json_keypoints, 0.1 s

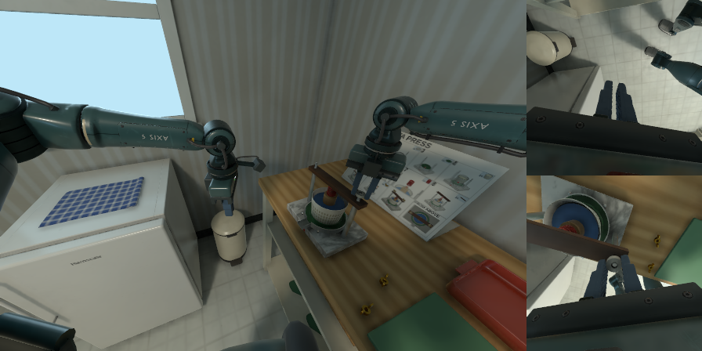R 523 -187 1086, 1 1 -100, -45 -89 -1, 23. L 441 163 1044, 1 1 -100, -99 -16 -1, 8. Base. Head 10 34. Camera 117 15 1393, 81 14 -57, 17 -99 0
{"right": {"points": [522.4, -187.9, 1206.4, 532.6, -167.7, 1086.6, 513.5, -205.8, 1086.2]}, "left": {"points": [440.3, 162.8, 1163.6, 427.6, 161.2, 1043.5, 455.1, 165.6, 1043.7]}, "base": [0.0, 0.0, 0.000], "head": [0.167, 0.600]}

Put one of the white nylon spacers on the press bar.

{"right": {"points": [522.3, -188.0, 1197.4, 527.8, -177.3, 1077.5, 518.3, -196.2, 1077.3]}, "left": {"points": [440.4, 162.6, 1163.6, 427.2, 160.9, 1043.4, 455.7, 165.4, 1043.7]}, "base": [-0.2, -0.1, 0.000]}
